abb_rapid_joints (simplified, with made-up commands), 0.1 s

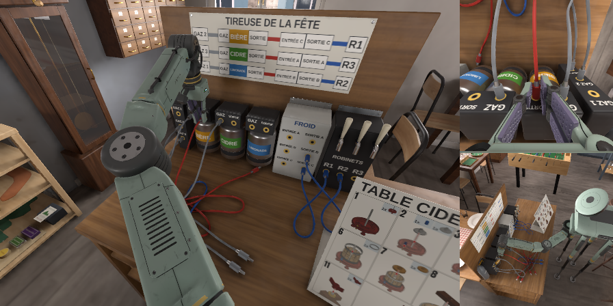R joints -61 103 75 49 -92 -98 10, 803 384 205, 20 0 -98, 0 100 0, 15. Torso joints 603. Base. Camera 235 33 563, 72 30 -63, 38 -92 0
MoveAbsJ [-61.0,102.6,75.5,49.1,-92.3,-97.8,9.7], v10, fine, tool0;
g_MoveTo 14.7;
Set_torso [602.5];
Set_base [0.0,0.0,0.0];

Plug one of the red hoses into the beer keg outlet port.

MoveAbsJ [-61.5,103.2,76.9,49.7,-94.1,-96.6,9.7], v60, fine, tool0;
g_MoveTo 0.0;
Set_base [0.1,0.0,0.0];
